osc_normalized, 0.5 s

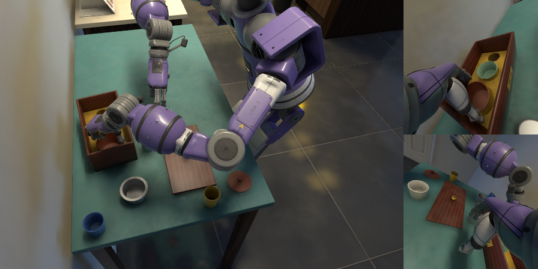R 369 -1 134, 0 -1 -100, 42 91 0, 75, tips 15 2 125, 24 92 126, 6 91 125, -10 41 66. L 581 72 80, 0 -1 -100, -74 67 0, 91, tips 15 6 124, 24 -100 126, 6 -100 125, -10 -40 65. Base. Camera 537 707 820, -26 -57 -77, -93 37 4

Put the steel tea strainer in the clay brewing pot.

[-0.496, 0.542, -0.062, 0.003, 0.002, 0.487, -0.56, 0.000, 0.000, 0.000, 0.000, 0.000, 0.000, 0.000, 0.000, 0.000, 0.000, 0.000, 0.000, -0.068, 0.338, 0.307, 0.001, -0.005, 0.051, -0.97, 0.000, 0.016, 0.000, 0.001, -0.016, 0.000, 0.000, -0.011, 0.000, 0.000, 0.001, 0.006, 0.000, 0.000, 0.000]
